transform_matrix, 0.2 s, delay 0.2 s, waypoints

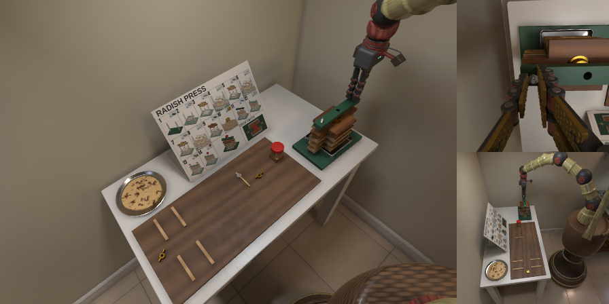R 752 -68 207, 0 1 -100, -62 78 0, 13. Camera 47 335 801, 62 6 -78, -1 -100 -8
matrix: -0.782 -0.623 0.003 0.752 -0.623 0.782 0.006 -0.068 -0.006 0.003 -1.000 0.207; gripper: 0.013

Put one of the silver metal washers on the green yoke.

matrix: -0.784 -0.621 0.002 0.752 -0.620 0.784 0.008 -0.068 -0.006 0.005 -1.000 0.204; gripper: 0.024
